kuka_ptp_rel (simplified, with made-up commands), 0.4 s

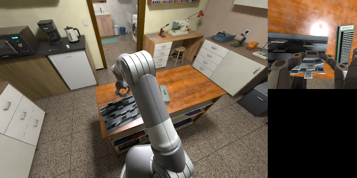R joints -28 38 -9 93 -16 58 69, 621 197 134, 4 -8 -100, 44 -89 9, 45, tips 0 -35 175, 30 126 156, 0 33 178, -30 126 156. Torso joints 763. Camera 20 151 832, 68 -5 -73, -7 -100 0

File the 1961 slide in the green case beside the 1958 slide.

PTP_REL {A1 9.20, A2 -3.11, A3 0.13, A4 5.57, A5 1.45, A6 -4.58, A7 -11.26}
GRIP(30.4)
